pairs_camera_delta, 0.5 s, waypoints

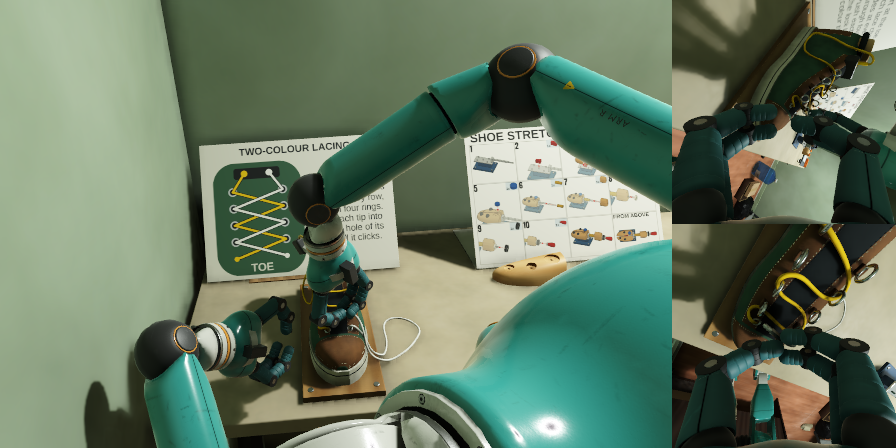R 16 147 871, 19 76 62, 68 -56 47, 0, tips 0 -9 129, 12 5 130, -12 2 129. L -73 175 824, 52 12 84, 19 -98 2, 13, tips 0 16 130, 12 -15 131, -12 -15 131. Base. Camera 613, -5 -90 -44

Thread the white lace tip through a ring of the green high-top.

R: position x=-1 y=+0 z=+7 rotation rx=+0.2 ry=-0.4 rz=+0.0 thumb thumb_x=+0 thumb_y=+2 thumb_z=-2 index index_x=+0 index_y=-3 index_z=-2 middle middle_x=+0 middle_y=-1 middle_z=-1 | L: position x=+0 y=+0 z=+0 rotation rx=+0.0 ry=+0.2 rz=+0.3 grip=-1 thumb thumb_x=+0 thumb_y=+0 thumb_z=+0 index index_x=+0 index_y=+0 index_z=+0 middle middle_x=+0 middle_y=+0 middle_z=+0 | base forward=+0 left=+0 turn_left=+0.0
